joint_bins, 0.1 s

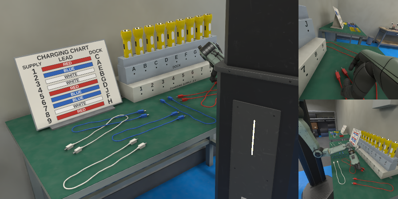R joints -64 13 95 -40 -88 99, 449 447 26, 23 36 -91, 85 -53 0, 17, tips 22 31 129, 23 82 130, 8 52 89, -14 48 80. Torso joints 632. Base. Camera -892 -285 599, 67 62 -40, 66 -75 -7

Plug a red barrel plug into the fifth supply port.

131 130 122 129 133 128 38 128 128 128 128 128 128 128 128 128 128 128 128 128 128 128 128
